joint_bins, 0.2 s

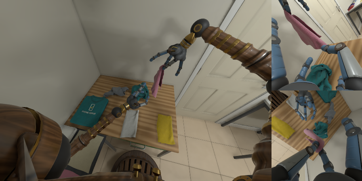R joints 42 92 -77 95 107 -82 56, 722 -93 1270, 1 42 -91, 100 -4 0, 0, tips 0 -4 181, 115 0 177, -2 13 182, -116 0 177. L joints 102 32 -131 123 49 -10 65, 614 25 1041, 74 -67 0, -67 -74 0, 50, tips 0 35 179, 146 0 157, 0 -35 179, -146 0 157. Torso joints 431. Base. Head 11 49. Camera 113 14 1673, 64 12 -76, 18 -98 0

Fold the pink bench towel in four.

124 132 127 124 129 121 113 1 128 128 128 128 128 128 128 128 128 128 128 128 120 133 133 127 133 132 128 65 128 128 128 128 128 128 128 128 128 128 128 128 127 128 128 128 128 128
